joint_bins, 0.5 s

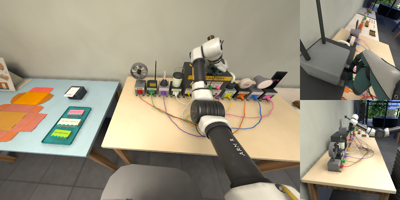R joints 69 1 49 -36 -93 88, 692 -353 225, 38 0 -93, -2 -100 0, 0, tips 16 36 105, 19 57 108, 7 45 63, -10 43 56, -22 41 51. Torso joints 333. Base. Camera 94 3 582, 67 6 -74, 8 -100 -1

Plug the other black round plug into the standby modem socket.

133 127 117 127 133 132 0 128 128 128 128 128 128 128 128 128 128 128 128 128 128 128 128 128 128 128
